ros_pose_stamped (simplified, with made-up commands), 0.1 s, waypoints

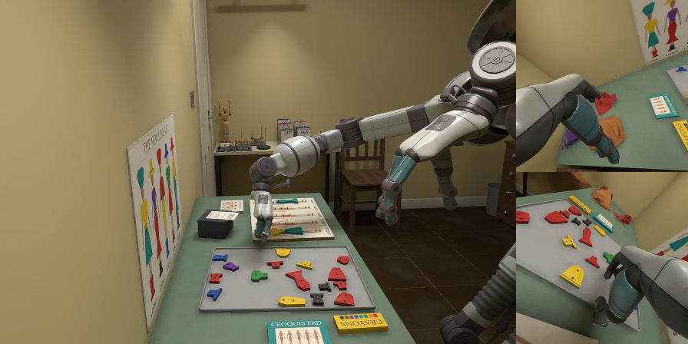R 762 -207 51, 10 3 -99, 4 100 3, 29, tips 24 24 133, 24 92 135, 9 54 93. L 498 416 403, 2 1 -100, -94 -35 -3, 119, tips 22 14 152, 30 -130 154, 6 -130 154. Base. Camera 783 1053 645, -1 -96 -26, -100 1 -2
right_pose: {position: {x: 0.7621, y: -0.2066, z: 0.0513}, orientation: {x: 0.020, y: 0.999, z: 0.016, w: 0.048}}
right_gripper: {position: 0.0286}
right_thumb: {thumb_x: 0.0239, thumb_y: 0.0241, thumb_z: 0.1327}
right_index: {index_x: 0.0245, index_y: 0.0923, index_z: 0.1349}
right_middle: {middle_x: 0.0089, middle_y: 0.0540, middle_z: 0.0927}
left_pose: {position: {x: 0.4983, y: 0.4158, z: 0.4027}, orientation: {x: -0.821, y: 0.571, z: -0.006, w: 0.012}}
left_gripper: {position: 0.1190}
left_thumb: {thumb_x: 0.0216, thumb_y: 0.0136, thumb_z: 0.1519}
left_index: {index_x: 0.0299, index_y: -0.1297, index_z: 0.1536}
left_middle: {middle_x: 0.0058, middle_y: -0.1302, middle_z: 0.1545}
base: {forward: 0.0000, left: 0.0000, turn_left: 0.000}

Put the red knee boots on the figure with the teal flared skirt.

right_pose: {position: {x: 0.8018, y: -0.1614, z: 0.0514}, orientation: {x: 0.024, y: 0.997, z: 0.014, w: 0.066}}
right_gripper: {position: 0.0296}
right_index: {index_x: 0.0244, index_y: 0.0921, index_z: 0.1349}
right_middle: {middle_x: 0.0089, middle_y: 0.0540, middle_z: 0.0923}
left_pose: {position: {x: 0.4984, y: 0.4164, z: 0.4027}, orientation: {x: -0.821, y: 0.571, z: -0.007, w: 0.011}}
base: {forward: 0.0001, left: 0.0002, turn_left: 0.000}
